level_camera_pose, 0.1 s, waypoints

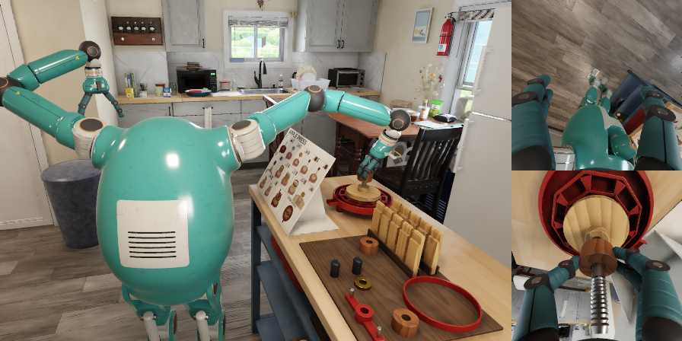R 422 457 1157, -26 93 27, -73 0 -68, 42, tips 0 -29 145, 12 29 146, -12 30 147. L -591 267 1255, 1 100 0, 76 0 65, 126, tips 0 75 145, 12 -74 147, -12 -74 147. Base. Camera 605, 0 36 93, 100 -1 0
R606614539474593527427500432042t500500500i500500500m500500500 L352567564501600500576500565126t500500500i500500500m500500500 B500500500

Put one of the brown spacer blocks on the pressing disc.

R606621539474593528427500432027t500529488i500477494m500475492
